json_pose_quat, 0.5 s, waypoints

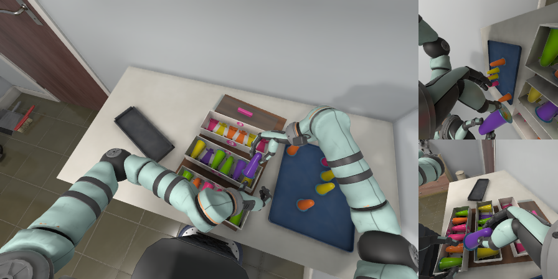R 456 -80 213, -69 24 -68, 56 78 -29, 17, tips 13 24 104, 17 53 105, 3 54 105. L 373 -94 182, 74 -5 -68, 14 99 9, 37, tips 12 -15 105, 18 -65 106, 3 -64 106. Base. Camera 237 -29 760, 39 17 -91, 31 -95 -5
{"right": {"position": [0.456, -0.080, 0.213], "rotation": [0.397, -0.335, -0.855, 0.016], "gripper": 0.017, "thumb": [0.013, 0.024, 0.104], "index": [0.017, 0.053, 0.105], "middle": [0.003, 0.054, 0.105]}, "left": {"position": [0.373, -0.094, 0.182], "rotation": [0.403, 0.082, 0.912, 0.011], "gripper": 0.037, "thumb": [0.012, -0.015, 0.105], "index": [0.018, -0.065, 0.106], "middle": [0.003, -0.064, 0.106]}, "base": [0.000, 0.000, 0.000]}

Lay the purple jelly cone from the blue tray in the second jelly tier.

{"right": {"position": [0.430, -0.084, 0.207], "rotation": [0.387, -0.340, -0.856, 0.045], "gripper": 0.003, "thumb": [0.014, 0.033, 0.101], "index": [0.018, 0.047, 0.103], "middle": [0.003, 0.051, 0.104]}, "left": {"position": [0.400, -0.082, 0.192], "rotation": [0.399, 0.046, 0.915, 0.022], "gripper": 0.038, "thumb": [0.012, -0.014, 0.105]}}
